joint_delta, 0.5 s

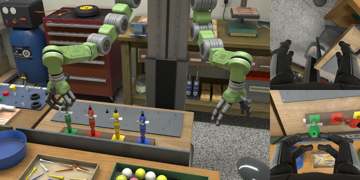R joints 16 48 11 48 130 134 26, 648 -364 178, 0 0 -100, 4 100 0, 17, tips 18 -18 131, 18 15 131, -18 14 130, -18 -13 130. L joints 20 5 63 40 127 138 -130, 538 365 162, 0 1 -100, 53 -85 -1, 126, tips 18 74 147, 18 -74 147, -18 -74 147, -18 74 147. Torso joints 825. Base. Camera 1589 222 871, -84 -22 -50, -24 97 -2

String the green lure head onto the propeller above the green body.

R500499487501517476516497t500502499i500498499m500500500r500500500 B500500500
